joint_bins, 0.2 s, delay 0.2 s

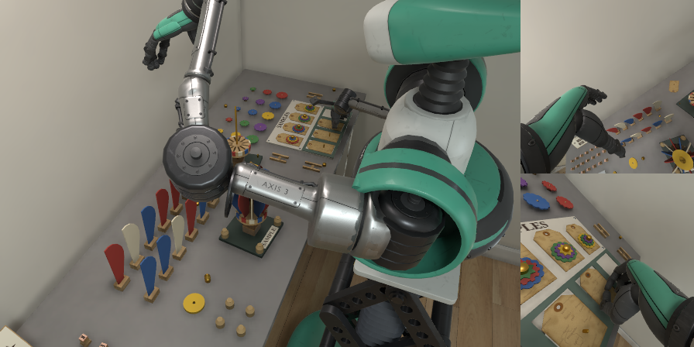R joints -14 35 24 77 1 -54 63, 300 -673 12, 2 -8 -100, 26 -96 8, 0, tips 18 37 106, 19 52 108, 7 44 67, -10 41 60, -21 40 54. L joints 98 14 -61 87 59 -107 61, 499 -15 542, 0 0 -100, -100 0 0, 96, tips 15 12 123, 21 -106 124, 4 -106 125, -13 -107 122, -28 -104 102. Torso joints 372. Base. Camera 43 660 975, 29 -68 -68, -92 -39 0

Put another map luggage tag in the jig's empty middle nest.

128 127 127 128 122 128 130 1 128 128 128 128 128 128 128 128 128 128 128 128 128 128 128 128 128 128 128 128 128 128 255 128 128 128 128 128 128 128 128 128 128 128 128 128 128 128 128 128 128 128
